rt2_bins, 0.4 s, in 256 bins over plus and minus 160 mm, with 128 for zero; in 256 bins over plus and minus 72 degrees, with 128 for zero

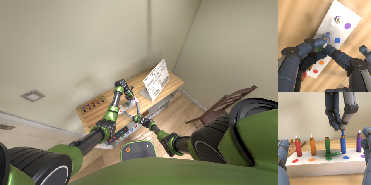R 471 15 99, 85 45 26, 47 -88 0, 126, tips 0 -75 146, 12 74 147, -12 74 147. L 564 16 121, 14 3 -99, -60 -79 -10, 0, tips 0 7 145, 12 -8 147, -12 -2 144. Base. Camera 103 -11 939, 53 -8 -84, -15 -99 0

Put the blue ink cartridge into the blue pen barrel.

0 128 128 128 128 128 128 0 128 128 128 128 128 128 128 128 128 128 128 117 127 127 128 255 128 130 129 128 126 130 128 128 128 128 128 128
